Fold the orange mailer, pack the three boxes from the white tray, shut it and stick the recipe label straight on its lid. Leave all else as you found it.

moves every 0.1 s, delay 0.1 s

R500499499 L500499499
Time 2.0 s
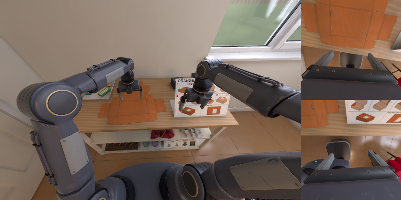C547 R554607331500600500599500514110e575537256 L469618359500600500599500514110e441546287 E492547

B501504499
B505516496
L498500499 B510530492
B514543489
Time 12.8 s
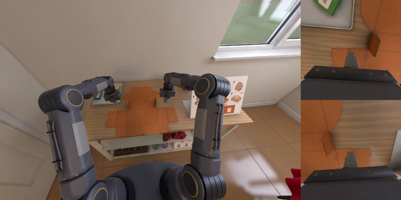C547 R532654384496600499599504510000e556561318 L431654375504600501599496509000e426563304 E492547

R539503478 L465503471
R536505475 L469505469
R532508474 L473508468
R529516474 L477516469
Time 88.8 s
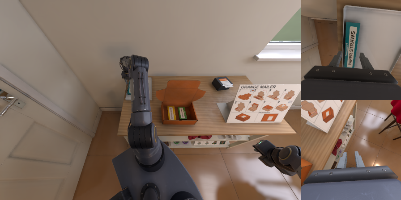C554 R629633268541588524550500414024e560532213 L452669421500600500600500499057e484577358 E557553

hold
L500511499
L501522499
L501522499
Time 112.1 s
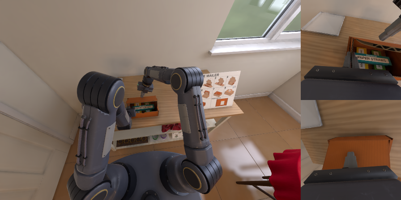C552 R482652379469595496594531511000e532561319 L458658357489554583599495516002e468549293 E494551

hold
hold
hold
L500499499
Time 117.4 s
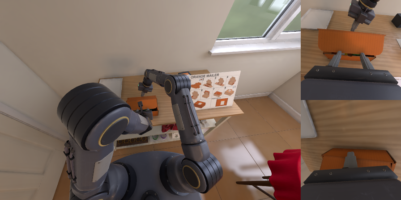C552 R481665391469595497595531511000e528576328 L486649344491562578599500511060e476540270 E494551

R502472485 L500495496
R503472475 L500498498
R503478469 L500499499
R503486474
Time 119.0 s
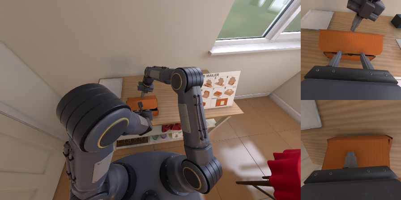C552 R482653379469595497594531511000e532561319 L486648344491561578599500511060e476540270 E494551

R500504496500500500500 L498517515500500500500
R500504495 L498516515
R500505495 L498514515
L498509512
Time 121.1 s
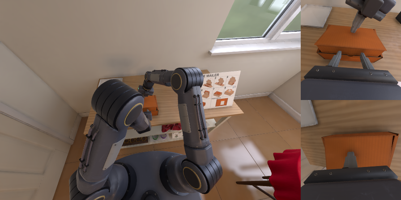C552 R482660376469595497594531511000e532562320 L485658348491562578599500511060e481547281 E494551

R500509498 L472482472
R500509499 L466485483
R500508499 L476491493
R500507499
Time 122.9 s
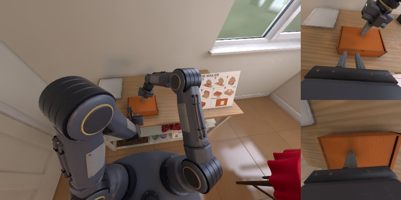C552 R483664376469595497594531511000e532564321 L473651337491562578599500511026e468539274 E494551

R508481493
R523480482500501499500
R537488471500501497500
R545494466500501495500
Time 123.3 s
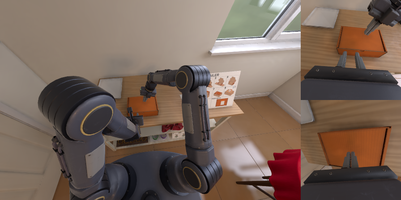C552 R489658371470595497595530510009e536558317 L473651336491562578599500511026e468539273 E494551

R547496466501501494500 L501500501501501502500
R546497466501501494500 L506498511506508509500
R546497466500501493500 L513495522512515516500
R547498465500502492500 L517494527515519520500
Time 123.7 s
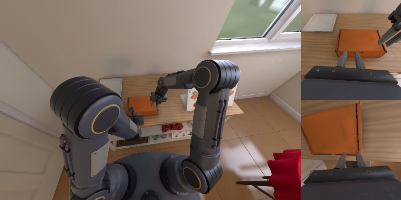C552 R509656356478598499597522509030e546547306 L475650340493556582600509503026e471540275 E494551

R546498465500502492500 L518494526515520521500
R545498465500501492500 L518494525515519521500
R546498464500501491500 L518494525515519521500
R546498465500502491500 L519494524514519521500
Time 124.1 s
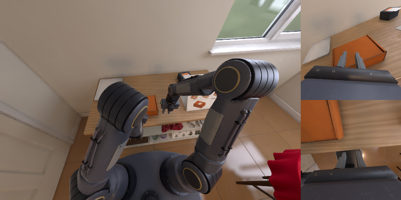C552 R529656341489599500599511507030e553540294 L482648352504536593589541481026e484549281 E494551

R544497467500502491500 L519494525515520521500e525525511
R526498480500501493500e503494483 L518494524515519521500e522526511
R508499493 L518495523515519521500e518525513
L518495524515519520500e515525514
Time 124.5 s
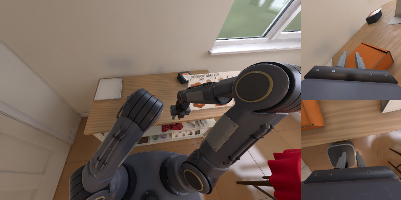C552 R544655331499600500600501505030e558536283 L491645363522519596564571471026e494559286 E493551

L519496524515519521500e515525512
L519496522514519521500e512524511
L519496521514519521500e510524511
L519496522515520521500e508525512
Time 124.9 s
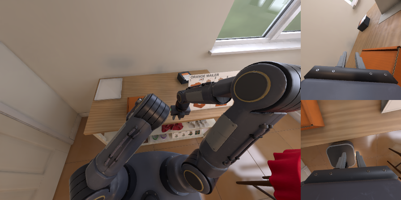C552 R544655331500600500600500505030e558536283 L499644373545510589529592475026e500570291 E493551

L517497519513518518500e506523511
L510498511508511511500
hold
hold
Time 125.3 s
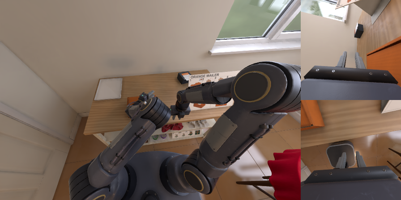C552 R544655330500600500600500505030e558536282 L506643380561509579503599486026e503579295 E494551

hold
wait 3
L498499499
hold
hold
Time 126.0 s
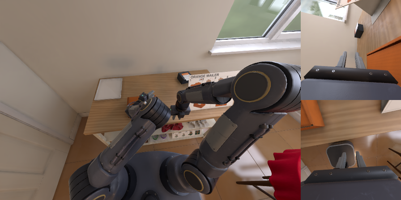C552 R544655331500600500600500505030e558536283 L505643380561509579504599486026e503579295 E494551

hold
B501497501
B504489502
B509476504
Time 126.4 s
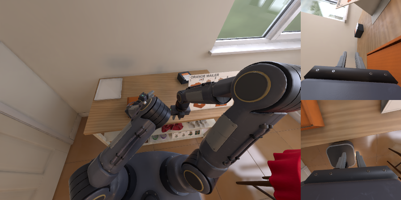C552 R544655331500600500600500505030e558536283 L505643380561509579504599486026e503579295 E494551

B514464506
B518455507
B521449508
B523444509
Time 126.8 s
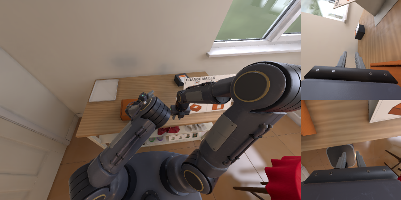C552 R544655331500600500600500505030e555536281 L505643380561509579504599486026e501579294 E494551

B523443509
B522443509
B521447508
R499499498 B518453507
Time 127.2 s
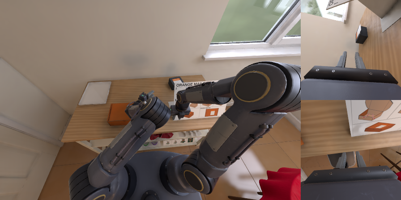C552 R544655330500600500600500505030e555536281 L505643380561509579504599486026e500579294 E493551

B515463506
B510475504
B505487502
hold
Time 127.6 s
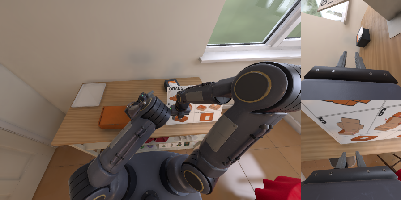C552 R543655330500600500600500505030e556536281 L504643380561509579504599486026e502579295 E493551

hold
hold
hold
Le497498502
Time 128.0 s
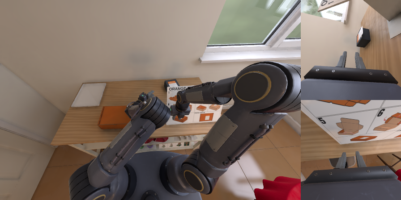C552 R544655330500600500600500505030e558536282 L505643380561509579504599486026e503579295 E494551

R499499499 L498499499e484487508
L498499499e470478514
Le463477515
Le460479515
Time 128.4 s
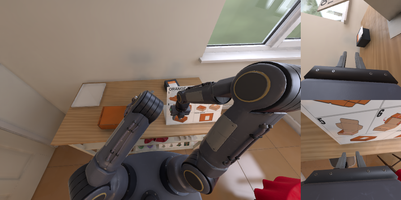C552 R544655330500600500600500505030e558536283 L505643380561509579504599486026e497574298 E494551

Le460483515
Le459486514
Le459490513
Le472494509
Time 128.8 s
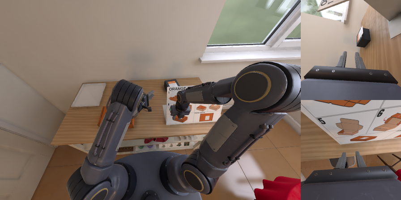C552 R544655330500600500600500505030e558535282 L505643380561509579504599486026e480566305 E494551

hold
hold
hold
hold
L516507511
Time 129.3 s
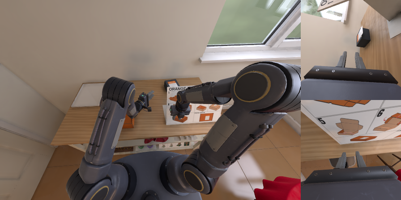C552 R544655330500600500600500505030e558536283 L505643380561509579504599486026e473565307 E494551

L533515523
L541518528500501500500
L541518528
L540518528
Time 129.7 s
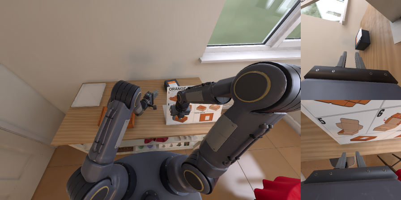C552 R544655330500600500600500505030e558536282 L516648388562508578504599486026e478572310 E494551

L539519527
L539519527500501501500
L535517524
L523510515
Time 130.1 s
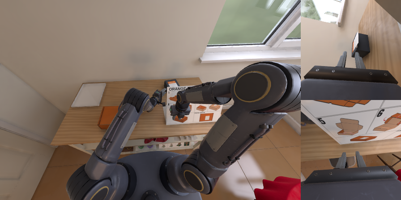C552 R544655330500600500600500505030e558536282 L533656401562509578503599487026e485586313 E494551

L509504506
hold
hold
hold
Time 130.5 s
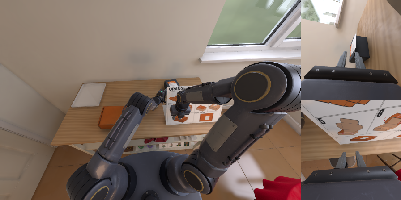C552 R544655330500600500600500505030e558536282 L540660405562509578503599486026e488592314 E494551

L510505506500499500500
L521511513500498500500
L523511514500498499500
L518506514
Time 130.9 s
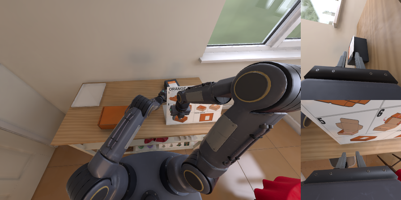C552 R544655330500600500600500505030e558536282 L545663409561509579503599486026e489597315 E494551

L515503514500499500500
L513501512
L507500507
hold
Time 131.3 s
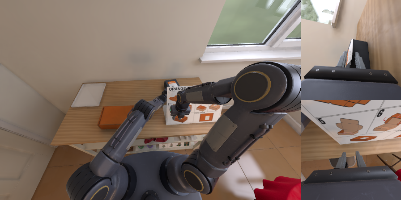C552 R544655330500600500600500505030e557536282 L552664415560509579504599486026e491606315 E494551

L499499499
L499498499500500500474
L500498499
hold
hold
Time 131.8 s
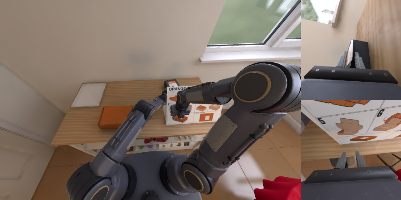C552 R544655330500600500600500505030e558536282 L552664415560509579504599486018e491607315 E494551

hold
hold
L499498499
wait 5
L499497499
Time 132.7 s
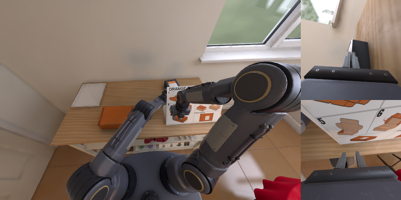C552 R544655330500600500600500505030e557536282 L552664415560509579503599487004e491607315 E494551

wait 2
L499487498
L498476497
L492465493
L485461488
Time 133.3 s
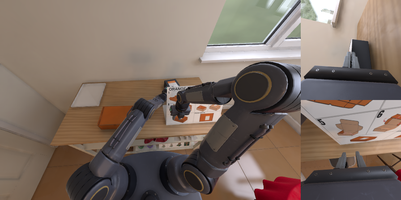C552 R543655330500600500600500505030e557536281 L551660414560511579503599484003e491603314 E494551

L475462484
L467465483505501499500
L461472481505502498500
L457476478505502498500
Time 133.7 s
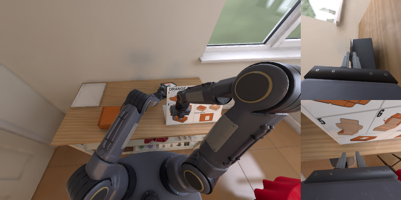C552 R543655330500600500600500505030e557535281 L539651407560515578502598480010e486585312 E494551

L455479476505502498500
L454479475505502498500
L456480475504502497500
L454485473503502497500
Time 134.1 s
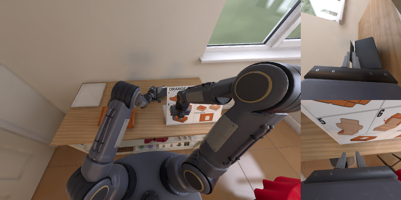C552 R544655330500600500600500505030e558536282 L520645396563513577503598481001e476572310 E494551

L452498470500503499500
R496499501 L455499469499503500500
R478495504 L457500468498503500500e477488496
R458490509 L457501466497503499500e477490497
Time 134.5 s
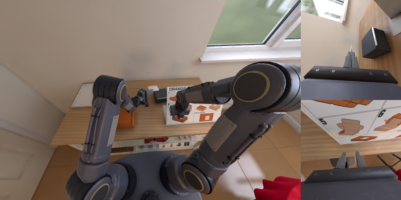C552 R542655331500600500600500504030e557536283 L501642384565513575503598480000e465563309 E494551

R448489511 L456503465497503499500
R448489511 L457502465497503500500
R448490511 L457502464497503500500
R449491511 L458502465497504500500
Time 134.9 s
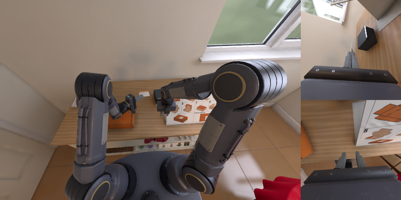C552 R521650336501600500600499505030e548536286 L483642370568515571503597476000e454559307 E494551

R447493512 L457503465497504500500
R447495512 L457503464497503500500e474499498
R448497511 L458503464496503500500e476501498
R448499511 L458504464496503500500e474503499
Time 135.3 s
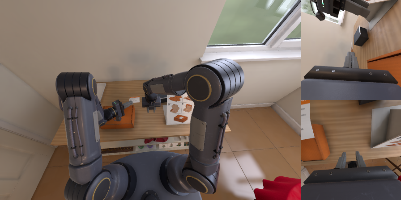C552 R498648341501600500600499504030e535539291 L465642355572518568503596472000e442557305 E494551

R448499512 L458506464497503499500e471507501
R448499511 L459507464497503499500e470510502
R448499511 L459508463497503500500e470511502
R448499511 L462508466497503500500e473512502
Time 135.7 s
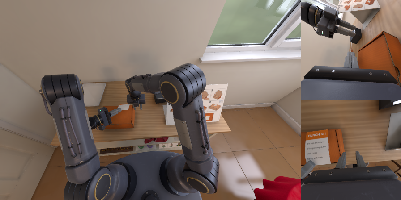C552 R475648346501600500600499504030e520546295 L447644340574520564502595468000e431558304 E494551

R448499512 L476506478
R448499512
R449499512
R453499510
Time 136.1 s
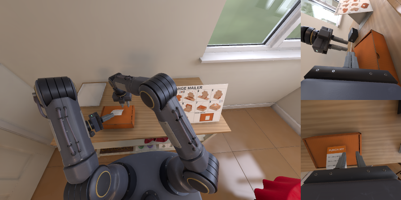C552 R453647352501600500600499504030e506556300 L438646333576521562502594466000e423561305 E494551

R470499506
R490499502
R499498500
hold
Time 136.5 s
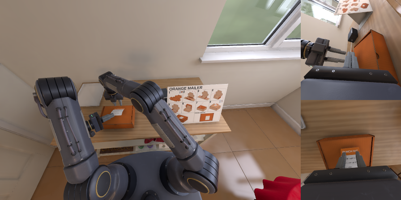C552 R442647354501600500600499505030e497566303 L439646333576521562502594466000e423561305 E494551

hold
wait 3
R502499499 L502500499
R503499499
hold
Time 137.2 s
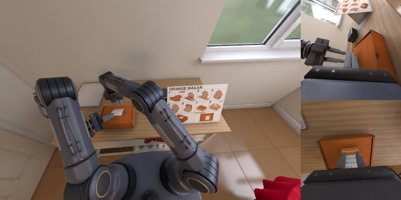C552 R442647354500600500600500505030e497566303 L439646333576521562502594466000e423561305 E494551

hold
hold
R501504500 L503509501498501500500
R502509501 L504518503497502500500
R502512501 L503521502497502500500
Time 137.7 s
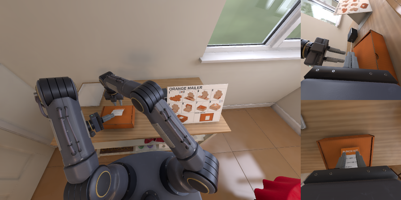C552 R442648354500600500600500505030e497566303 L439648334576522561502594465000e423563306 E494551

R502512501 L501518499
R502511500500501500500 L501516497
R502509500 L501514497
R501505500 L501509498e490507501
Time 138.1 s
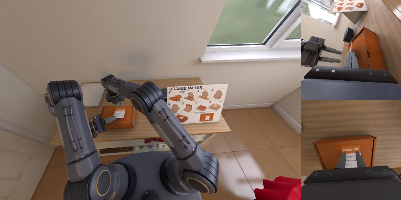C552 R443653355500600500600500504030e496568304 L440656334577523559501593462000e421570311 E494551

R501502500 L501503499e489500496
L500500499
hold
R501500499
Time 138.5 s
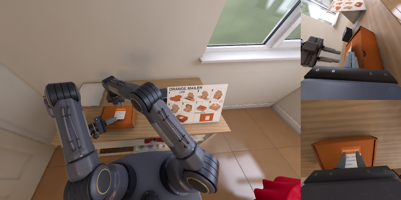C552 R443655355500600500600500504030e496569304 L440659333577523559501593462000e418572311 E494551

hold
hold
hold
R501507500
